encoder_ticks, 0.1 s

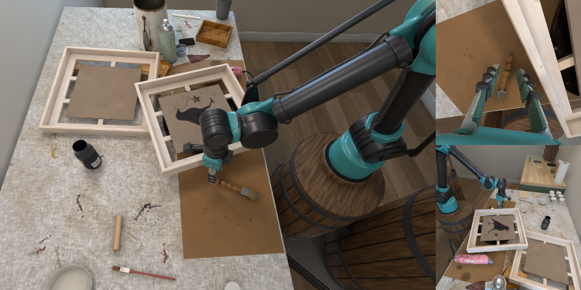R joints -49 21 133 3 94 30, 552 368 833, -9 -3 -100, 32 -95 0, 38. Camera 398 652 1576, 25 -43 -87, -77 -63 9
1493,2287,3557,2079,3121,2391,38

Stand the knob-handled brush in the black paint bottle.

1493,2307,3587,2078,3121,2392,38
